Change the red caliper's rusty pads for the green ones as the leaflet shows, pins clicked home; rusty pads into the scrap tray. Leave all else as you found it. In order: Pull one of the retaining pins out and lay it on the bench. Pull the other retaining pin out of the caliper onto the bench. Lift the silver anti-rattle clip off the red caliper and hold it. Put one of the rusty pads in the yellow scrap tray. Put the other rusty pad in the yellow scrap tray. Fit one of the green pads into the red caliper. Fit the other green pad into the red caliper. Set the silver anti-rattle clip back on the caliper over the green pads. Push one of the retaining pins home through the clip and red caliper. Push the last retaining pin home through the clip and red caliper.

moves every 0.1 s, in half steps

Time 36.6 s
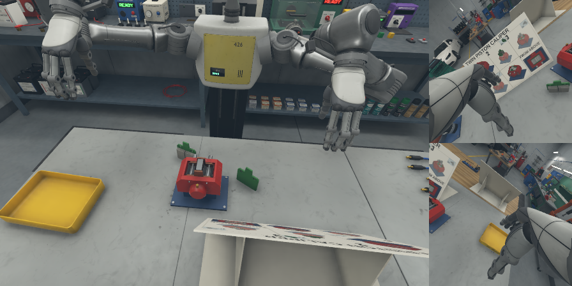C544 R418569375500600500486500401104t509490633i525612635m507613635r489613631e376564458 L573587352500600500514500599103t509510633i525388635m507387635r489387631e642587411

R501498502 L501498502
R500494503 L501494502
R500482503e502484496 L500482503e497484497
R501464504e502468496 L501464504e499468498
R501450504e503456495 L501450504e497456497
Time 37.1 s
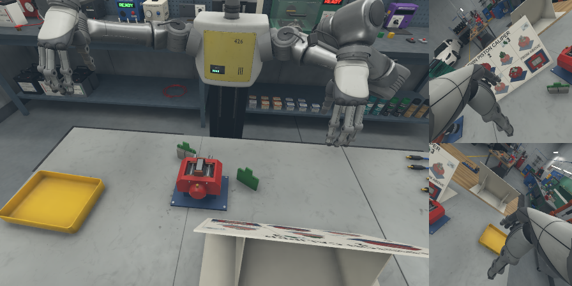C544 R418564375500600500486500401104t509490633i525612635m507613635r489613631e376560458 L573582352500600500514500599103t509510633i525388635m507387635r489387631e642583411

R501448504e503458492 L501448504e495458494
R501450502e503458492 L501452502e496458495
R503456500e503458495 L500454500e497458497
R501462502e502464496 L501462502e499464498
R500462503e502466496 L501462504e497466497
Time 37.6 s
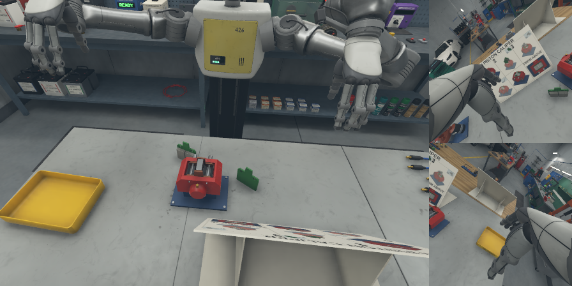C544 R418552375500600500486500401104t509490633i525612635m507613635r489613631e377549458 L573570352500600500514500599103t509510633i525388635m507387635r489387631e642572411

R500464503e502466496 L500464503e497468497
R501466504e500468497 L500466503e497468497
R503476503e499472498 L501476502e500474500
R501488502
hold
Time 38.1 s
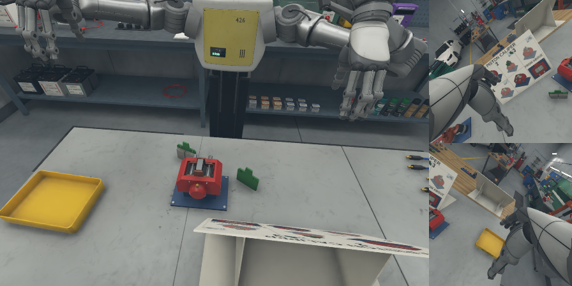C544 R418546375500600500486500401104t509490633i525612635m507613635r489613631e376541458 L573565352500600500514500599103t509510633i525388635m507387635r489387631e642564411

hold
hold
hold
hold
Li498500500m499513500r500505501
Li495500500m498542489r499529498
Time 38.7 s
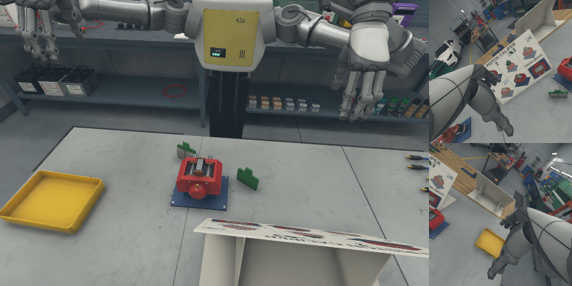C544 R418546375500600500486500401104t509490633i525612635m507613635r489613631e376541458 L573565352500600500514500599103t509510633i524388635m506391635r489388632e642565411

Li493500500m499560463r499563474
Li494500500m501547448r501561447
Lm502521459r505532448
Lm501504481r502506470
Lr500501491
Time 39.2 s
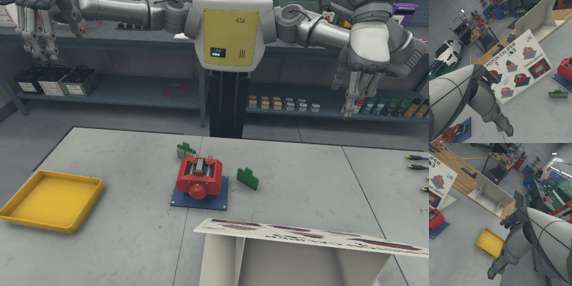C544 R418546375500600500486500401104t509490633i525612635m507613635r489613631e376541458 L573565352500600500514500599073t509510633i517388634m507453581r489456576e642565411

Lr500501495
hold
Ri499500500m500493500r500499500
Ri496500500m499472494r499479500
Ri493500500m499446474r499445485
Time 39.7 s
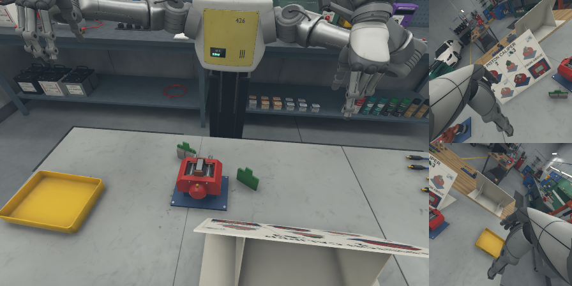C544 R418546375500600500486500401101t509490633i523612635m506601634r488607632e376541458 L573565352500600500514500599073t509510633i517388634m506453581r489457571e642565411

Ri493500499m500446451r500437458
Rr501457444
Ri498502499r502485458
hold
Rm500499494r501500494
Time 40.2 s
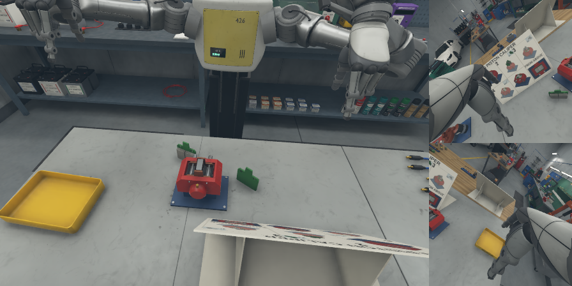C544 R418546375500600500486500401072t509490633i517609635m506547586r489543573e376541458 L573565352500600500514500599073t509510633i517388634m506453581r489457571e642565411

hold
hold
Rt501505500i500498500 L491490505500510503500t501495501i500508501e501486502
Rt502509501i500494500e500502497 L480480504500520503500t501491501i499511501e505472503
Rt502511501i500492500 L463474506500528506500t502489501i500513501e495476494
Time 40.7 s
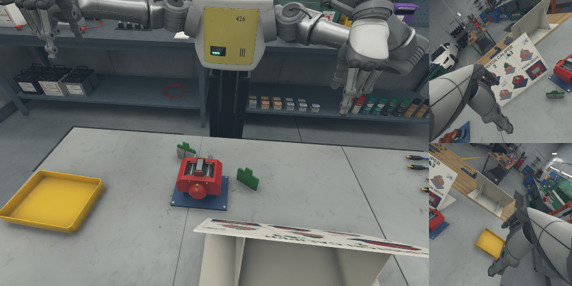C544 R418546375500600500486500401065t510495634i516605636m506547580r490543571e376540458 L571563352499600500521500598064t509505634i517396635m506453581r489457571e643561412

Rt502510500i500493499 L448476508498534507500t502490500i500511499
Rt502510500i500493499 L439478506499538508500t502491499i500511496
Rt502510500i500491500 L434488507499538508500t502491496i500510492
Rt502510500i500490500 L433498508498538507500t502491493i500509490
Rt502511500i500489500 L433508511497538508500t502490490i500509492
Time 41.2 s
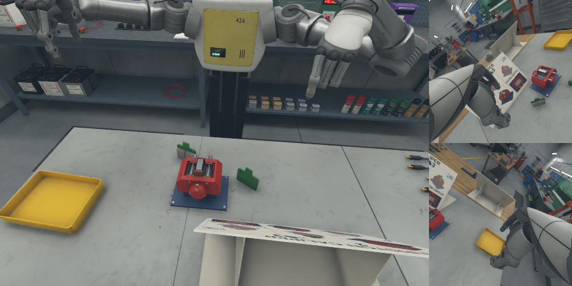C544 R418546375500600500486500401042t512511634i517591636m506547580r490543571e376541458 L554559353494600501552503585038t513488630i517414627m506453581r489457571e636562406

Rt502510500i500489500 L433524511497538508500t502490492i500509496
Rt502509500i500489500 L433538511497536508500t502490495i501510499
Rt501507500i499490500 L431550509497536508500t502492498i501505500
Rt501507500i500489500 L431556509497536508500i501505500
Rt501507500i500493500 L433562508497538508500t500496500
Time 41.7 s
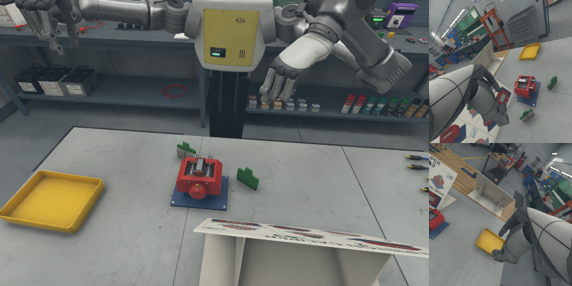C544 R418546375500600500486500401020t514525634i516575636m506547580r490543571e376541458 L536570355488599501577509563019t515475622i518426623m506453581r489457571e627572401

Rt501509500i500494500 L434566509497538508500t501496500i500503500
Rt500501500i500496499 L436570508495536510500
Rt501511497i502485496m500500498r500501498 L436570508494536508500i500502500
Rt500501500i500498500m500501500r500501500 L436568505494536508500t500494499i501507498m500500497r500500498
Rt500501500i500501500 L437566504494536508500t500499500i500501500m500500499r500500499
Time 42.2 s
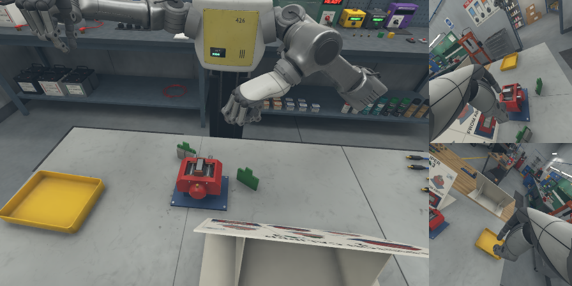C544 R418546375500600500486500401003t516536633i518562634m506547579r490544570e376541458 L517588357482598502593516533012t516470622i518430623m507453580r489457571e617587399

Rt500510497i501492497m500500499r500500499 L440566504492536509500m500500501r500500501
Rt500498501i499503501m500500501r500500501 L444566503492536509500i499497501m500500502r500500501
Rt499500500i499501500m501500500 L447568503492534509500
Rt499494502i499508502m500500501 L454568502491532508500
R503498503 L469560503492526507500
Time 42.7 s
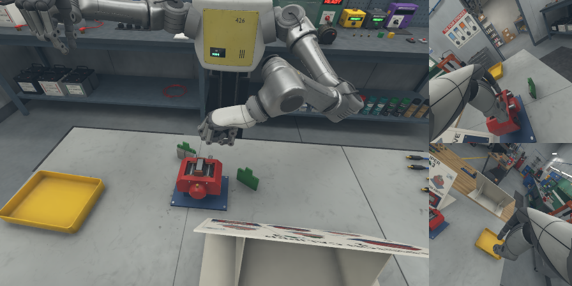C544 R418546375500600500486500401005t516535633i517565634m507547580r490544572e376541458 L502607357476597502597524500012t516470622i518429624m507453580r489457571e606597398

L483548502495518504500
L496524501497510503500
L500506503
hold
hold
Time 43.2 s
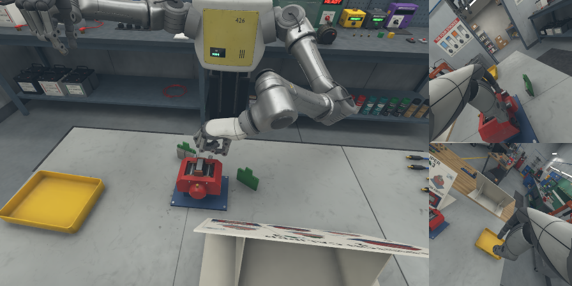C544 R418546375500600500486500401008t516533634i517567635m507547580r490544572e376541458 L499613357474596503596526491012t516470622i518429624m507453580r489457571e603601399

hold
hold
R505496503 L504496502
L505496503
L505496503
hold
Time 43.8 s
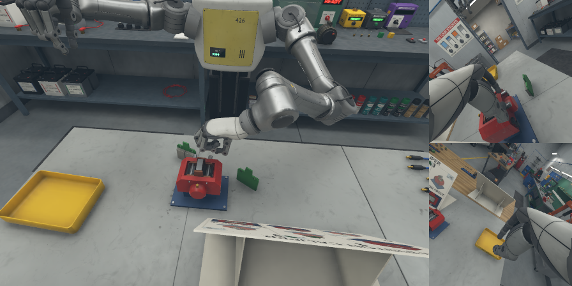C544 R418546375500600500486500401008t516533634i517567635m507547580r490544572e376541458 L500613357474596502596526491012t516470622i518429624m507453580r489457571e603601399

hold
R503498503
L501510502
L503530500
L503542500
L503542500
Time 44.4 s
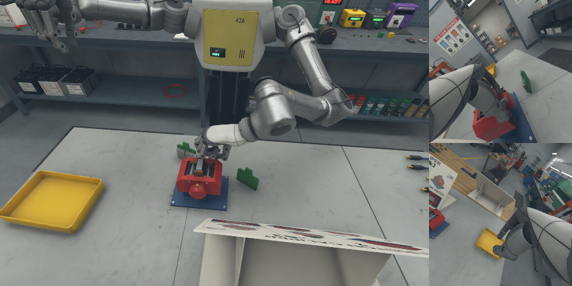C544 R418546375500600500486500401008t516533634i517567635m507547580r490544572e376541458 L500619357474596503596526491012t516470622i518429624m507453580r489457571e603603400

L501528502
L503512503
L503502503
hold
hold
Lt500497500i500504500
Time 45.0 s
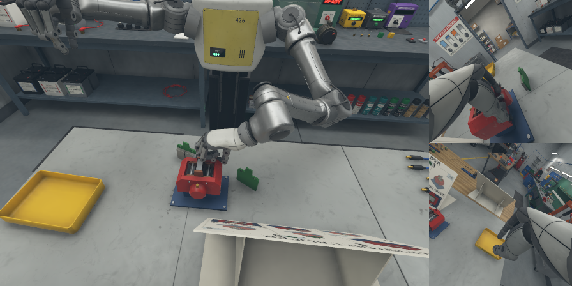C544 R418546375500600500486500401008t516533634i517567635m507547580r490544572e376541458 L500622356474596502596526491012t516470622i518429624m507453580r489457571e603605401

Lt501495500i501505500
Li501505500
Lt501495500i501505500
L501500502502500499500t501495500i500505500
Li500505500
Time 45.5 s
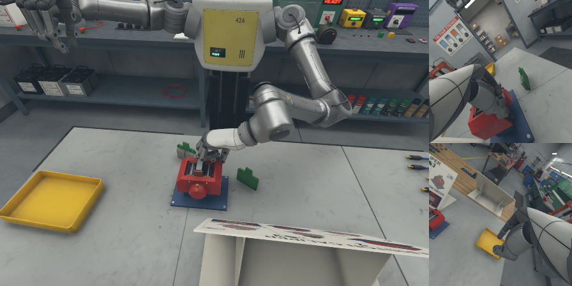C544 R418546375500600500486500401008t516533634i517567635m507547580r490544572e376541458 L500622356474597502596526491002t517463622i519436624m507453580r489457571e603605401

Lt500499500i500505500
Lt501492497i502508496m500500499r500500499
Lt501484493i503516490m500500497r500500497
Lt502477490i504521486m500500496r500500497
Lt502478490r500500497
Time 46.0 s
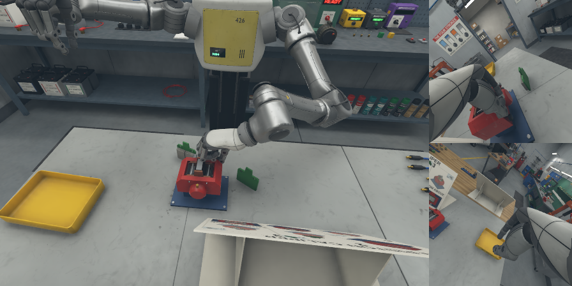C544 R418546375500600500486500401008t516533634i517567635m507547580r490544572e376541458 L500622356474597502596526491000t518461621i519439623m507453577r489456569e603605401

Lt502478491i504520488m500500497r500500497
Lt502478491m500500497r500500497
Lt502478491m500500497r500500497
Lt502478491m500500497r500500497
Lt502479491m500500497r500499497
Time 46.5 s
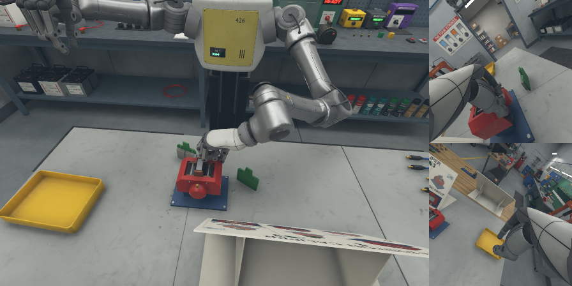C544 R418546375500600500486500401008t516533634i517567635m507547580r490544572e376541458 L500622356474597502596526491000t518461622i520439623m507453572r489456565e603605401

L502500509t502479491m500500497r500499497
L503500519t502479491m500500497r500499497
L503500531t502479491m500499498r500499497
L507500547t502479491m500499498
L507502560t502479490m500499499r499499499
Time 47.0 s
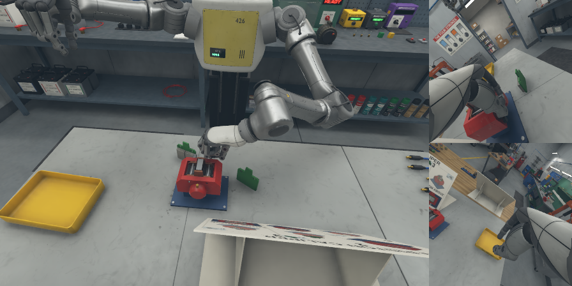C544 R418546375500600500486500401008t516533634i517567635m507547580r490544572e376541458 L500622361474597502596526492000t518460622i520438624m507452568r489454560e605606402

L507498566t502479490m500499499
L507498576t502479491
L508498583t502479491
L515500582499500498500t502479491
L524504577499502496500t502479491
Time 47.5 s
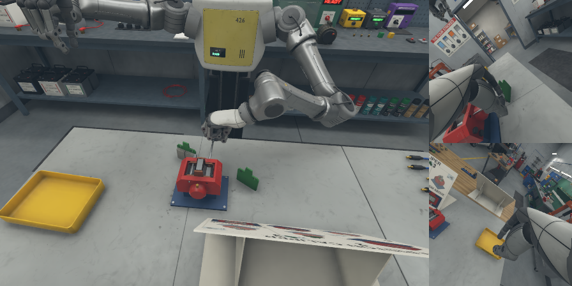C544 R418546376500600500486500401008t516533634i517567635m507547580r490544572e376541458 L503622381475597502596525491000t518460621i520438623m507451568r488454560e612611408

L546510566501502492500t502479491
L572514549501500486500t502479491e556498531
L593518528500500482500t502479491
L600516509499502480500t502479491
L601520492500502482500t502479491
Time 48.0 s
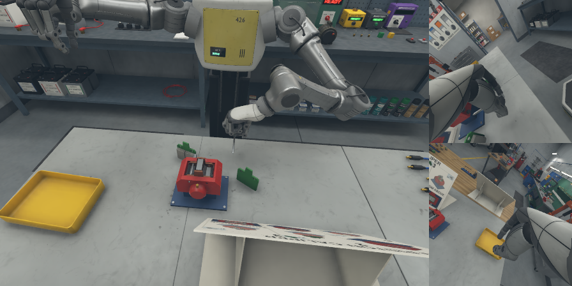C544 R419546375500600500486500401008t516533634i517567635m507547580r490544572e376541458 L524627389488599500599512490000t518460621i520438624m507451568r488454560e628609416

L599528480501500483500t502479491
L595536478501500486500t502479491
L589544481499500487500t502479491
L569548485498500491500t502481493i503519489
L543552492499500493500t502483494i503517490
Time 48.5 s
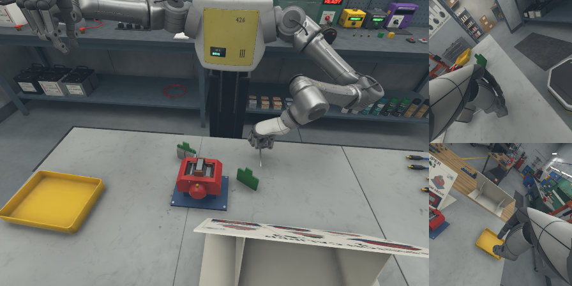C544 R419546375500600500486500401008t516533634i517567635m507547580r490544572e376541458 L546638384498600500600502491000t518461621i519438624m507451568r488454560e642604425

L520546499t501489496i502512493m500500499r500499499
L506538500t501491497i502509495
L501526502t501491497
Lt501491497
hold
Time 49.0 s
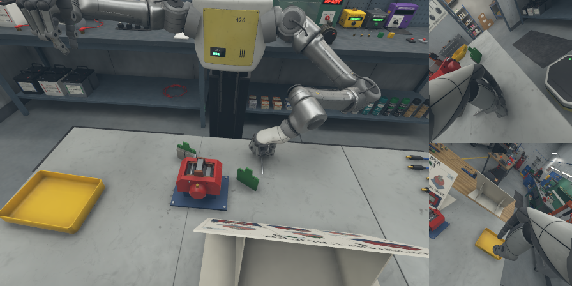C544 R419546375500600500486500401008t516533634i517567635m507547580r490544572e376541458 L547646384500600500600500491000t518461622i519438624m507451567r488453559e643607428

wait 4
L498498501
hold
hold
Lt501491497m500500501r500501501
Lt501496499i501505498
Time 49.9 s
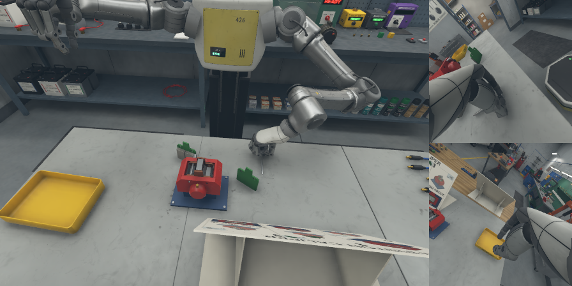C544 R419546375500600500486500401008t516533634i517567635m507547580r490544572e376541458 L547646383500600500600500491000t518461622i519438624m507451567r488453560e642607428

Lt500501500i500501500m500500499r500499500
Li500499500m500500499r500499499
hold
Lt500500499i500499499
Lt500501500i500498500m500500501r500500501
Lt499505500i499494500m500501502r500501502
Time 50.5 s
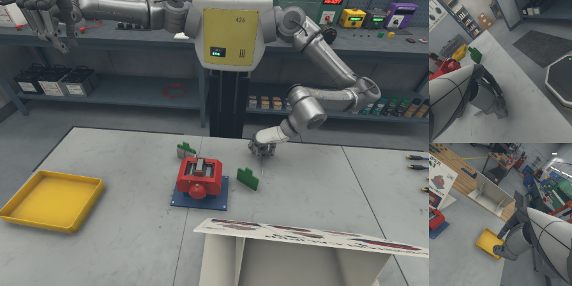C544 R419546375500600500486500401008t516533634i517567635m507547580r490544572e376541458 L547646383500600500600500491004t517463622i519435624m507451567r488453559e642607428

L501494502t499507500i499493500m500502507r500502505
L500474503t499505500m500502508r500501505
L497452500m500501508r500501506
L481432493500500497500m500500506r501501505
L462422483499500496500m500499504r501501505e460474442
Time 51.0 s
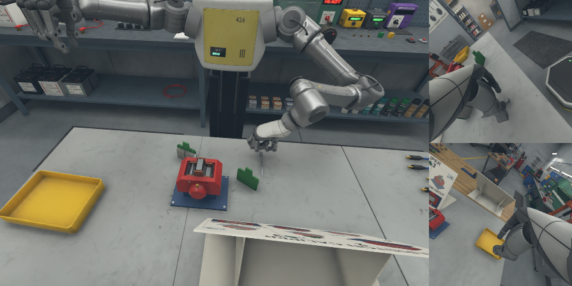C544 R419546375500600500486500401008t516533634i517567635m507547580r490544572e376541458 L545637383500600500600500491012t516469622i518428624m507454577r489455567e641603424

L441424475500500494500m500499503r500502504e441476429
L428432469499500493500e426476424
L422440465499500493500r500501501
L419446464499500493500
L417446466499500493500
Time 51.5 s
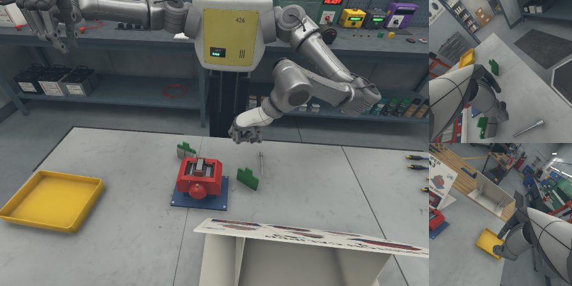C544 R418546375500600500486500401008t516533634i517567635m507547580r490544572e376541458 L527620374507600500599493491012t516469622i518428624m507453580r489457571e622596405

L417448466498500491500
L416452464496500493500
L413460464496500493500
L409474465498500491500
L407488466498500491500
